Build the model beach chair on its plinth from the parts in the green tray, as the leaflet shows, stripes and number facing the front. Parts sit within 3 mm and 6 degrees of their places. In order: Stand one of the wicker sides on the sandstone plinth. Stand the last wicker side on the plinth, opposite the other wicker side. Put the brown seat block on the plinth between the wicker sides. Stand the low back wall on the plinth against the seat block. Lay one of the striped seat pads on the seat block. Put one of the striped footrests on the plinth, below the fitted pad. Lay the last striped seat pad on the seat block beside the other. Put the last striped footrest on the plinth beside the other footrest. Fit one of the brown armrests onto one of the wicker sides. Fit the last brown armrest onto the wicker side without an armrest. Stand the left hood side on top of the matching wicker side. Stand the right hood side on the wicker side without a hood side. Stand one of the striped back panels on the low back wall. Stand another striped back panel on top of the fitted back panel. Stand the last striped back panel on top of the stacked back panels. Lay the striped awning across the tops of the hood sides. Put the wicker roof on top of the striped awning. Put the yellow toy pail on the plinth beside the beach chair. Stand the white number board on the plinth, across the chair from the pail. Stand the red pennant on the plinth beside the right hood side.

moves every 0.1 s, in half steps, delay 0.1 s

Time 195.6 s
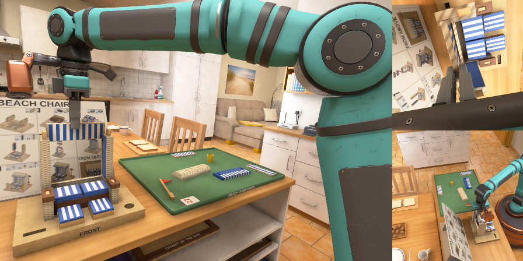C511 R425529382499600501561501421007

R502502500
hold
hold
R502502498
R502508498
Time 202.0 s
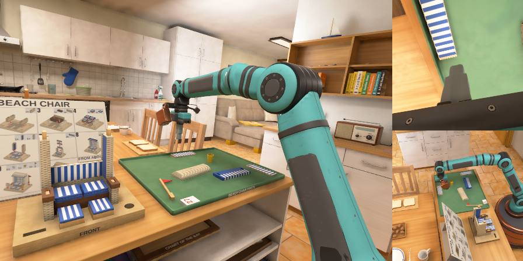C511 R487560501500600499562500421000

R530570551
R517554527
R508534513
hold
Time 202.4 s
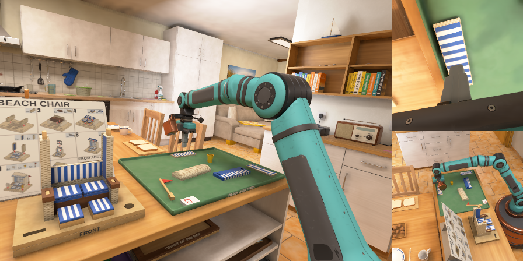C511 R492573509500600499562500421000

R504506501
hold
hold
hold
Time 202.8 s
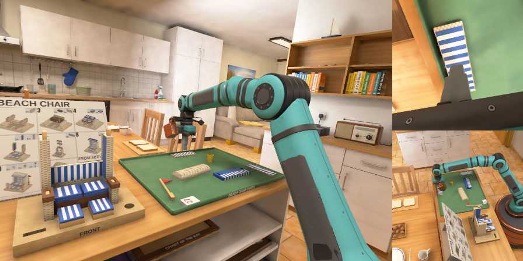C511 R492574510500600500562500421000

R502510498
R502524498
R502532498
R502530498
R502520498
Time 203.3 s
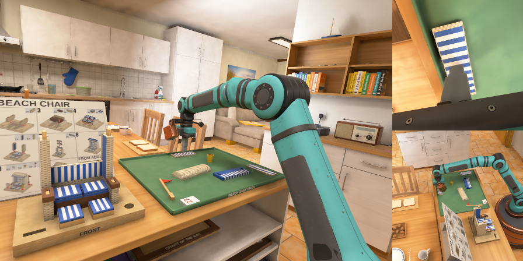C511 R492578509500600500562500421000

hold
R504502497
R505502495
R509502492
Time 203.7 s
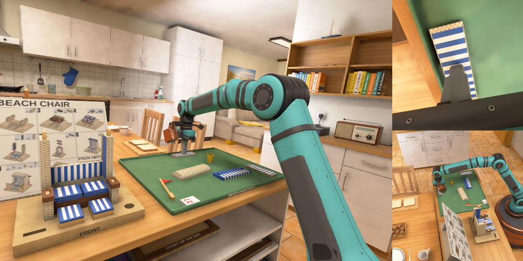C511 R492579509500600500562500421000

R510502488
R512502486
R512502486
R510502488
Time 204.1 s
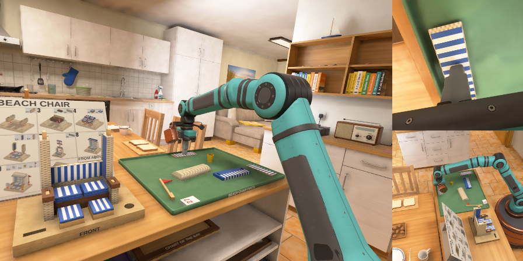C511 R494579508500600500562500421000

R509500492
R507486495
R503470495
R497450494
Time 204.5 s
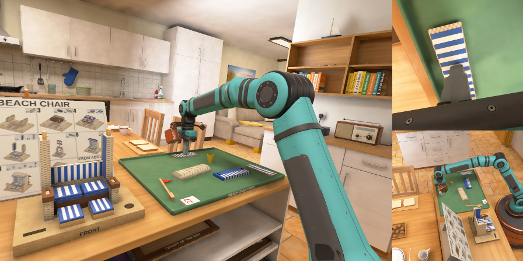C511 R494578507500600500562500421000

R488442492500500500540
R484460493500500500540
R486486492500500500540
R491500496500500500525
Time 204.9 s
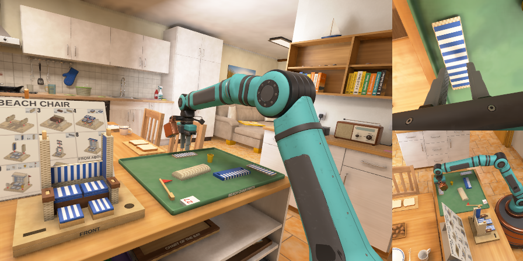C511 R492572506500600500562500421048

hold
hold
hold
R502506498
R502518498
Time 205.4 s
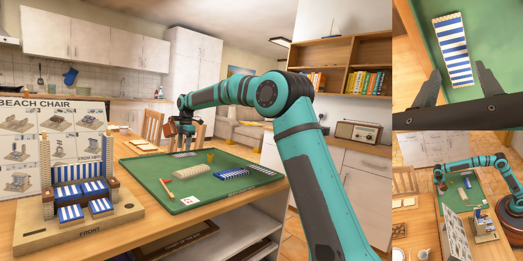C511 R491572506500600500562500421055

R502532498
R502540498
R502536498
R502526498
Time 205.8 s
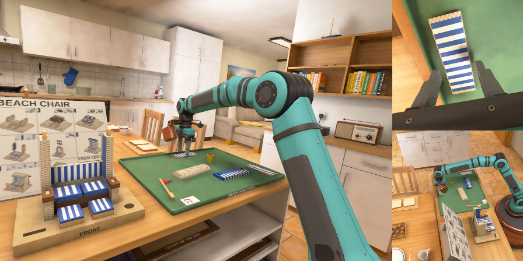C511 R491579506500600500562500421055

R502514498
R504506497500500502460
R502502498500500502460
R502498500500500500460
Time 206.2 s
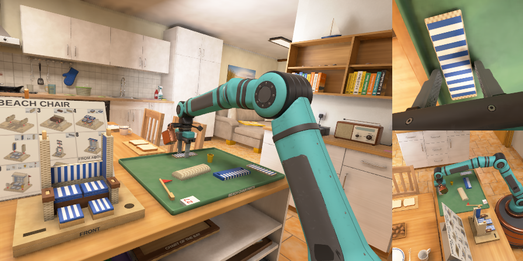C511 R491581505500600500562500421044

R502498500500500500490
R502496500500500500490
R504482497500500500490
R505464495
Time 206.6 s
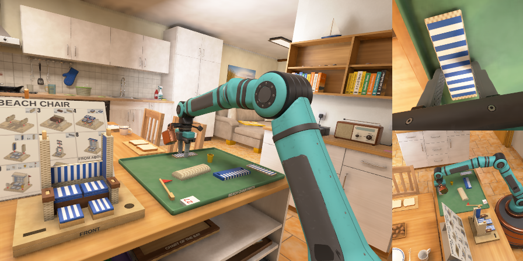C511 R491580506500600500562500421044

R510436478
R518414454
R527402418
R533402386
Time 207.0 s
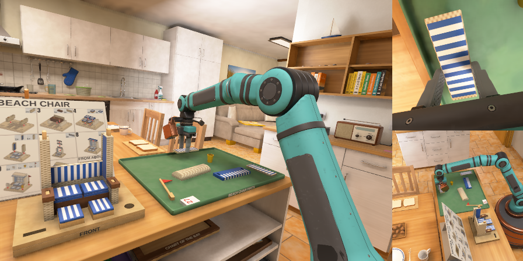C511 R493569500500600500562500421044

R534410359
R530420346
R523430339
R516436334
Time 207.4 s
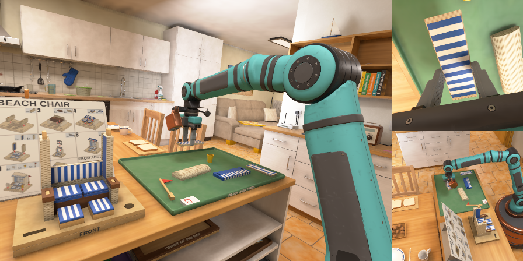C511 R498556477500600500562500421044

R505440330
R496444328
R484448328
R474454330
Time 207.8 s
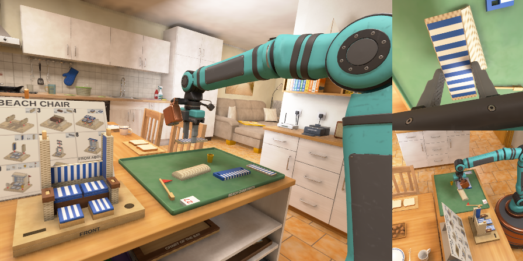C511 R498547449500600501562500421044

R462458330
R452460332498502500500
R439462337
R429466340
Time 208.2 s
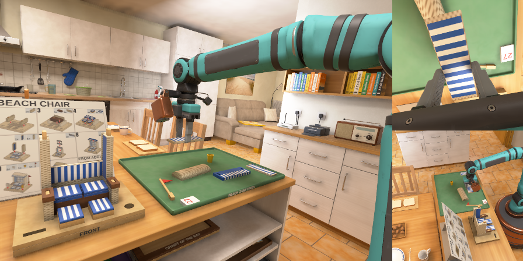C511 R491541423501600500561500421044

R418470345
R408476348
R397480355
R386484361
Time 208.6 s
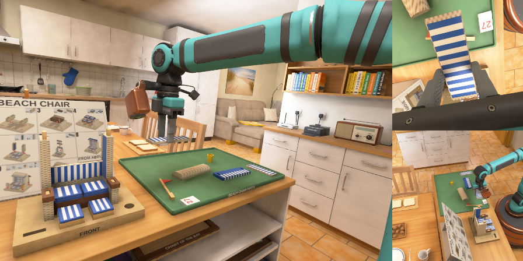C511 R477537398501600501561500421044

R377490368
R371494376
R366502385
R365510397
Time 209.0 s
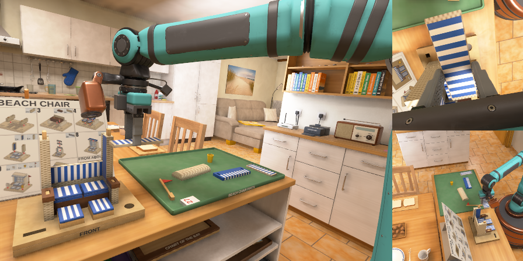C511 R457536378501600500561500421044

R376522414
R394534433
R424554455
R454572474
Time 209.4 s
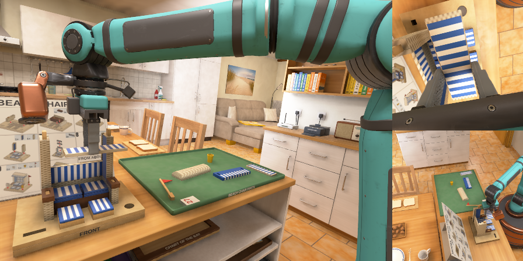C511 R439541366501600500561500421044

R477586488
R493588495
R500572498
R502552498
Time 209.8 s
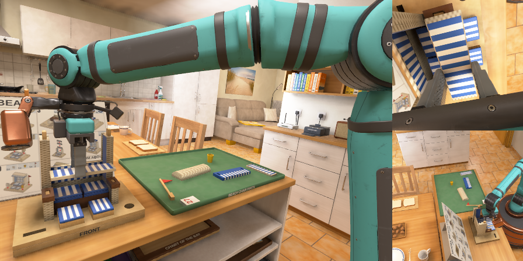C511 R436555365500600500561499421044

R502530498
hold
hold
hold
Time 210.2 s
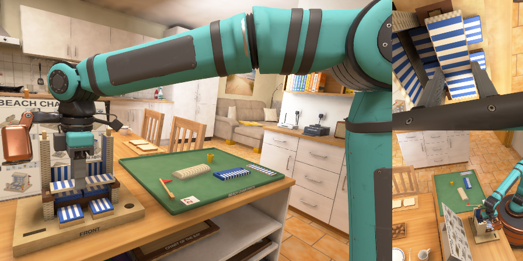C511 R436559365500600500561500421044

hold
R502504500
R502512500
R502512500
R502508498502500502510
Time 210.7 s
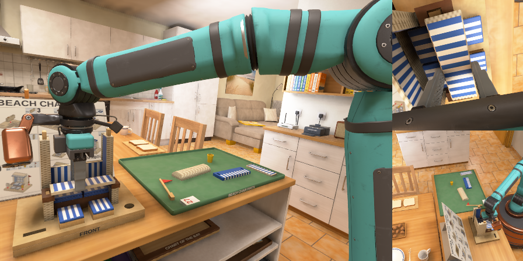C511 R436561365500600500561500421044

R502502498502500502509
R502498498
R500496500500500500500
R500494500
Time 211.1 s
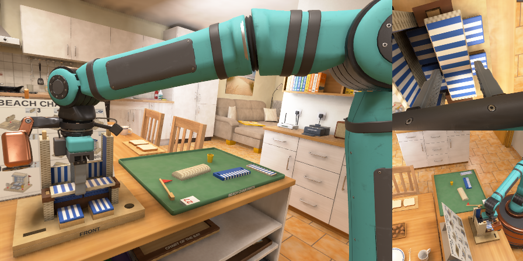C511 R436561365500600500561500421053

R502482500
R502466498
R504442497
R504430497
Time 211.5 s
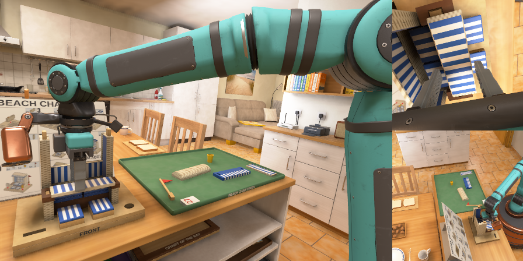C511 R436557365500600500561500421053

R506434497505500505500
R507452497512500510500
R513476495526500521500
R521496494543500533477
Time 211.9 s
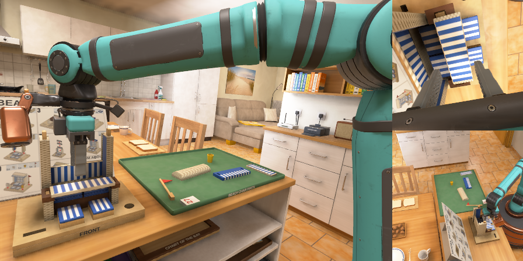C511 R436549365495600506561507421053

R529512492559502544500
R535522491571500554500
R533526490574500555500
R530526488569498554500
